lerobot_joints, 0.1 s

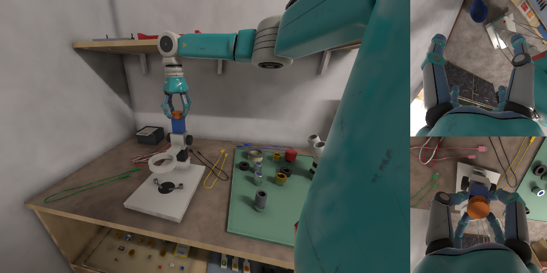R joints 58 61 -48 72 -101 94 29, 534 -437 255, 0 -1 -100, -99 17 0, 48, tips 0 -31 123, 31 0 123, 0 31 123, -31 0 123. L joints 99 76 -57 103 -60 115 -16, 374 303 546, -5 0 -100, 28 -96 -2, 126, tips 0 73 123, 73 0 123, 0 -73 123, -73 0 123. Torso joints 595. Base. Head -53 24. Camera 132 -73 404, 55 -73 -41, -80 -61 0
{"right_j1.pos": 58.4, "right_j2.pos": 61.1, "right_j3.pos": -48.4, "right_j4.pos": 71.8, "right_j5.pos": -101.2, "right_j6.pos": 93.8, "right_j7.pos": 29.2, "right_grip.pos": 38, "right_thumb_x.pos": 0.0, "right_thumb_y.pos": -31.1, "right_thumb_z.pos": 122.9, "right_index_x.pos": 30.5, "right_index_y.pos": 0.0, "right_index_z.pos": 122.6, "right_middle_x.pos": 0.0, "right_middle_y.pos": 30.7, "right_middle_z.pos": 122.8, "right_ring_x.pos": -30.9, "right_ring_y.pos": 0.0, "right_ring_z.pos": 122.9, "left_j1.pos": 98.9, "left_j2.pos": 75.6, "left_j3.pos": -57.3, "left_j4.pos": 102.6, "left_j5.pos": -60.0, "left_j6.pos": 115.3, "left_j7.pos": -16.0, "left_grip.pos": 100, "left_thumb_x.pos": 0.0, "left_thumb_y.pos": 72.7, "left_thumb_z.pos": 123.1, "left_index_x.pos": 72.8, "left_index_y.pos": 0.0, "left_index_z.pos": 123.1, "left_middle_x.pos": 0.0, "left_middle_y.pos": -72.8, "left_middle_z.pos": 123.1, "left_ring_x.pos": -72.8, "left_ring_y.pos": 0.0, "left_ring_z.pos": 123.1, "t1.pos": 594.9, "forward.pos": 0.0, "left.pos": 0.0, "turn_left.pos": 0.0, "pan.pos": -52.7, "tilt.pos": 24.1}

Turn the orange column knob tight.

{"right_j1.pos": 58.7, "right_j2.pos": 61.1, "right_j3.pos": -48.9, "right_j4.pos": 71.7, "right_j5.pos": -100.9, "right_j6.pos": 93.6, "right_j7.pos": 21.3, "right_grip.pos": 31, "right_thumb_x.pos": 0.0, "right_thumb_y.pos": -29.1, "right_thumb_z.pos": 121.9, "right_index_x.pos": 27.5, "right_index_y.pos": 0.0, "right_index_z.pos": 121.6, "right_middle_x.pos": 0.0, "right_middle_y.pos": 26.7, "right_middle_z.pos": 121.8, "right_ring_x.pos": -26.9, "right_ring_y.pos": 0.0, "right_ring_z.pos": 121.9, "left_j1.pos": 98.9, "left_j2.pos": 75.6, "left_j3.pos": -57.3, "left_j4.pos": 102.6, "left_j5.pos": -60.0, "left_j6.pos": 115.3, "left_j7.pos": -16.0, "left_grip.pos": 100, "left_thumb_x.pos": 0.0, "left_thumb_y.pos": 72.7, "left_thumb_z.pos": 123.1, "left_index_x.pos": 72.8, "left_index_y.pos": 0.0, "left_index_z.pos": 123.1, "left_middle_x.pos": 0.0, "left_middle_y.pos": -72.8, "left_middle_z.pos": 123.1, "left_ring_x.pos": -72.8, "left_ring_y.pos": 0.0, "left_ring_z.pos": 123.1, "t1.pos": 594.9, "forward.pos": 0.1, "left.pos": -0.1, "turn_left.pos": 0.0, "pan.pos": -52.7, "tilt.pos": 24.1}
